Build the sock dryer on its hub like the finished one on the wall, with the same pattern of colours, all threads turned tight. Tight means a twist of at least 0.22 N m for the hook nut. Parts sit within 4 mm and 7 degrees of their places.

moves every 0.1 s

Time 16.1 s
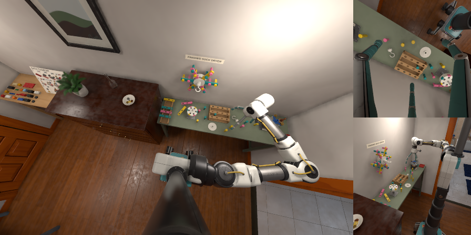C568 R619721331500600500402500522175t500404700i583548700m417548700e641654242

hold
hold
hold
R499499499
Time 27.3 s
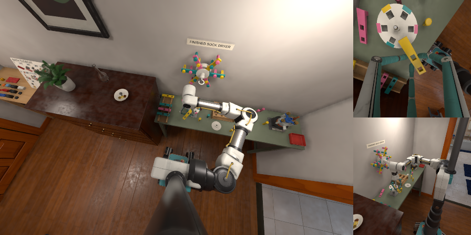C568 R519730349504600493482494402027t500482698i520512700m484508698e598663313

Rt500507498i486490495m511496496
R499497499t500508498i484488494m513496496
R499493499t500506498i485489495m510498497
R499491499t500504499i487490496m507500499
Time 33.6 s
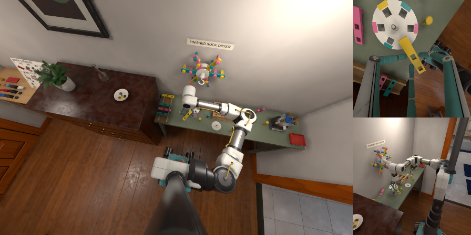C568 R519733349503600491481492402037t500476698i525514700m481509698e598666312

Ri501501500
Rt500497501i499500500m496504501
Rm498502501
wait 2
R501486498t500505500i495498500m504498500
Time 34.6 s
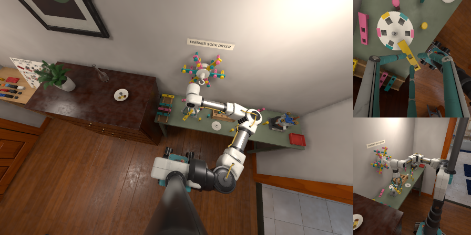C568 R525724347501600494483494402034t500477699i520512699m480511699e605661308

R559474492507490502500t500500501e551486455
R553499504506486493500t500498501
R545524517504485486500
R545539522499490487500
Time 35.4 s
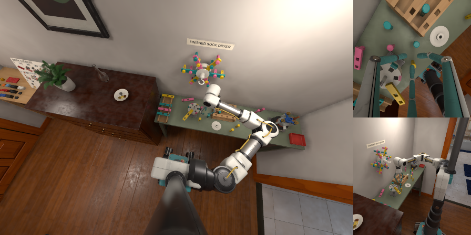C568 R562733353505600494497494400034t500477699i520511699m480512699e621663291

R529520501495506506500
R513515500
hold
R499502499
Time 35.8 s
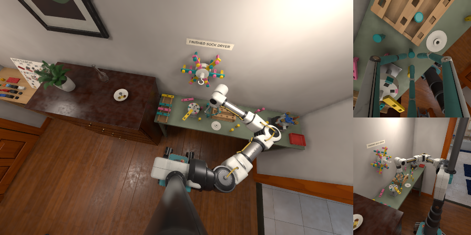C568 R569739353499599489492489401034t500477699i520511699m480512699e623666287

hold
hold
hold
R499507499
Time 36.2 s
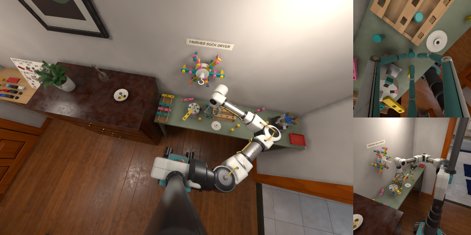C568 R569739353499599489492489401034t500477699i520511699m480512699e623666287

R499515499
R500520499
R499519499t500503500i498499500m502499500
R499515499t500505500i496498500m504498500
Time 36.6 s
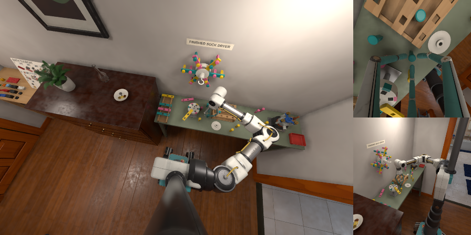C568 R569745353500599489492489401031t500479699i519511699m481511699e623668286

R498510499t500505500i496498500e501502498
R499505499t500505500i496498500m504498500
R499502499t500505500i496497500m503498500
Rt500505500i496497500m503498500
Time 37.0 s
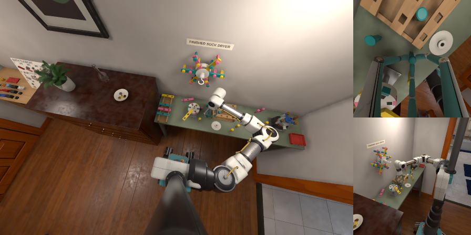C568 R569748353500599489492489401021t500484700i515509700m485509699e623669286

Rt500501500i499499500m501499500
Rt500507497i490494496m510494496
Rt500514494i481489492m519489492
Rt500519493i476486489m524486490
hold
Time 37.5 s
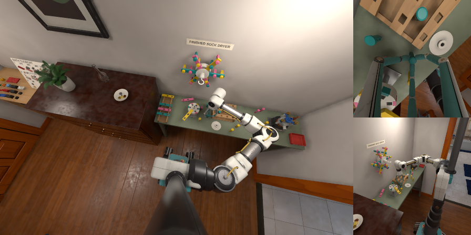C568 R569748353500599489492489401017t500487698i513508699m486508699e623669286

Rt500517494
hold
Rm523487490
R498496500
R495485501500499501500
R490471503500498502500
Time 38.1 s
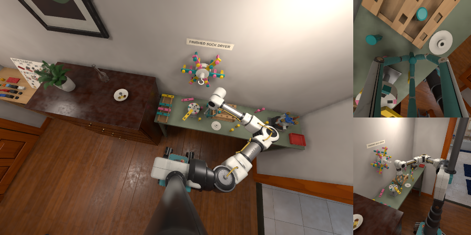C568 R569746353499599489492489401017t500487698i513508699m486508699e623669286

R481456507499497504500
R471446508498494505500
R461442503498487504500
R453443492499478501500e484477523
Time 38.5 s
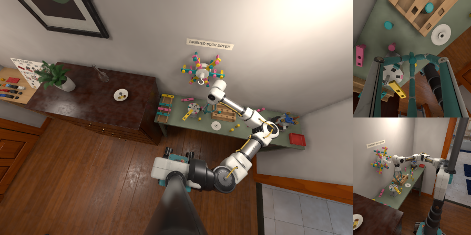C568 R559729355495599487502488401017t500487698i513508699m486508699e620663291

R449453477501470496500e482476524
R446463468502464493500e479471525
R441475468502463491500e470466531
R436480476501467492500e463458534
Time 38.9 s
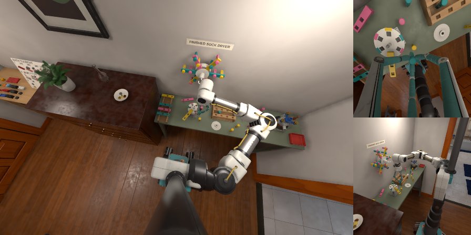C568 R541717346508599490540488409017t500487698i513508699m486508699e613654301

R435486492501477495500i476487489e456467536
R439491506501488499500e458479531
R454501512501495502500
R469508511
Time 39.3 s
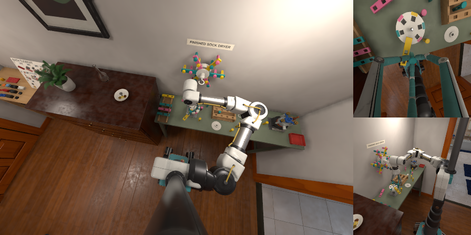C568 R524715348511599493554488417017t500487698i513508699m486508699e599645313

R485510505501500502500
hold
hold
hold
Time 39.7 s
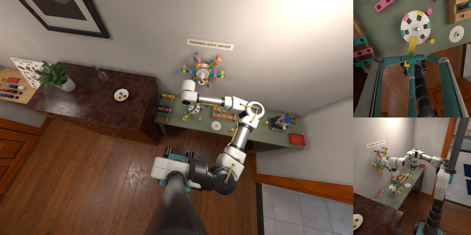C568 R522718349510599493554489416017t500487698i513508699m486508699e597647314

Rt500516494m524488490
hold
R498499499500498500500
R498500499500496501500
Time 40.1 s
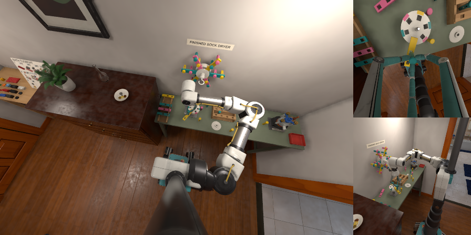C568 R521718349510599494554489417017t500487698i513508699m486508699e597647314

R498501499501494501500
R498503500
R499504500501497500500
R499504500
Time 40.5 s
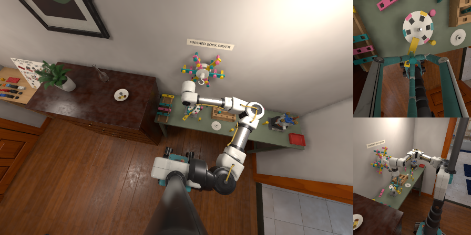C568 R521719349509599495559490419017t500487698i513508699m486508699e597648314

R499505499
R499505499
R499504499
hold
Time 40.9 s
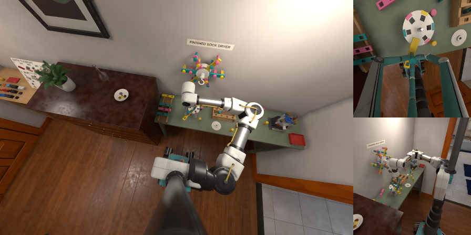C568 R521721349509599495559490420017t500487698i513508699m486508699e597649314

hold
hold
R499502500500504499500
R499505500500507499500
R499511500499508499500
